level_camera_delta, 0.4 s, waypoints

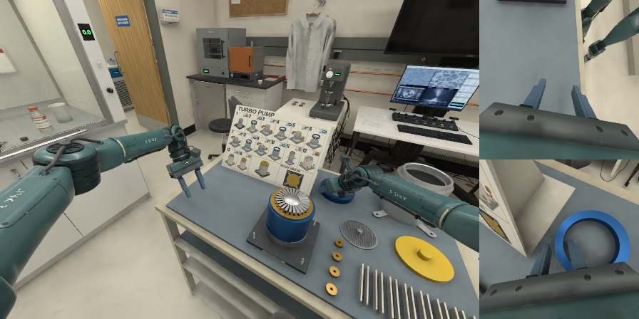R 342 508 529, -14 81 57, 97 1 24, 32. L -158 461 479, 32 89 -33, -72 0 -69, 50. Base. Head 11 34. Camera 548, 0 57 82, 100 0 0

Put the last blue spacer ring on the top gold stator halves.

R499512500501501500468 L500500500
